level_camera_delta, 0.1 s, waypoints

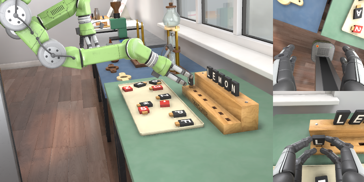R 170 387 1324, 81 57 13, 17 -1 -99, 31, tips 19 -22 147, 18 25 147, -18 11 144, -18 -13 144. L -241 313 1598, 7 100 -2, 45 -5 -89, 126, tips 18 74 147, 18 -74 147, -18 -74 147, -18 74 147. Base. Camera 460, -2 31 95, 100 8 0

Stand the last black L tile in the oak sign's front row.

R500502500500500499485t500508498i500488497m500501500r500500500 L500500500500500500500 B500500500
